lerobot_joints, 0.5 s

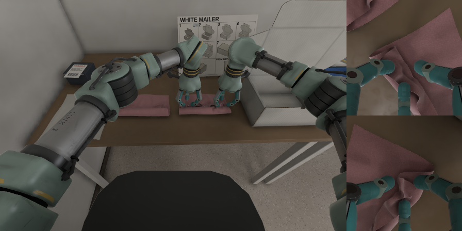R joints 81 33 -81 76 118 -112 -102, 590 -226 49, -1 1 -100, -100 0 1, 34, tips 0 -23 146, 20 11 146, -25 15 148. L joints 84 -7 -86 47 -133 109 22, 590 -66 51, 0 1 -100, 100 4 0, 31, tips 0 24 146, 20 -12 147, -20 -12 147. Torso joints 307. Base. Head 0 50. Camera 105 -2 537, 64 0 -77, 0 -100 0
{"right_j1.pos": 80.7, "right_j2.pos": 32.8, "right_j3.pos": -80.8, "right_j4.pos": 75.5, "right_j5.pos": 118.3, "right_j6.pos": -112.2, "right_j7.pos": -101.6, "right_grip.pos": 24, "right_thumb_x.pos": 0.0, "right_thumb_y.pos": -23.2, "right_thumb_z.pos": 146.5, "right_index_x.pos": 20.5, "right_index_y.pos": 11.5, "right_index_z.pos": 146.5, "right_middle_x.pos": -24.6, "right_middle_y.pos": 14.7, "right_middle_z.pos": 147.9, "left_j1.pos": 84.2, "left_j2.pos": -7.0, "left_j3.pos": -86.1, "left_j4.pos": 47.4, "left_j5.pos": -132.8, "left_j6.pos": 108.7, "left_j7.pos": 21.6, "left_grip.pos": 22, "left_thumb_x.pos": 0.0, "left_thumb_y.pos": 23.6, "left_thumb_z.pos": 146.5, "left_index_x.pos": 20.1, "left_index_y.pos": -11.7, "left_index_z.pos": 146.6, "left_middle_x.pos": -20.0, "left_middle_y.pos": -11.7, "left_middle_z.pos": 146.5, "t1.pos": 307.0, "forward.pos": 0.0, "left.pos": 0.0, "turn_left.pos": 0.0, "pan.pos": 0.0, "tilt.pos": 50.0}

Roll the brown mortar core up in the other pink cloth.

{"right_j1.pos": 82.6, "right_j2.pos": 33.0, "right_j3.pos": -81.1, "right_j4.pos": 76.1, "right_j5.pos": 120.6, "right_j6.pos": -113.9, "right_j7.pos": -100.3, "right_grip.pos": 22, "right_thumb_x.pos": 0.0, "right_thumb_y.pos": -23.6, "right_thumb_z.pos": 146.1, "right_index_x.pos": 21.2, "right_index_y.pos": 11.7, "right_index_z.pos": 146.0, "right_middle_x.pos": -20.5, "right_middle_y.pos": 11.7, "right_middle_z.pos": 146.9, "left_j1.pos": 85.9, "left_j2.pos": -6.8, "left_j3.pos": -86.1, "left_j4.pos": 47.7, "left_j5.pos": -132.0, "left_j6.pos": 110.1, "left_j7.pos": 21.0, "left_grip.pos": 22, "left_thumb_x.pos": 0.0, "left_thumb_y.pos": 23.5, "left_thumb_z.pos": 146.4, "left_index_x.pos": 20.2, "left_index_y.pos": -11.6, "left_index_z.pos": 146.6, "left_middle_x.pos": -20.0, "left_middle_y.pos": -11.8, "left_middle_z.pos": 146.6, "t1.pos": 307.1, "forward.pos": -0.1, "left.pos": 0.0, "turn_left.pos": 0.0, "pan.pos": 0.0, "tilt.pos": 50.0}
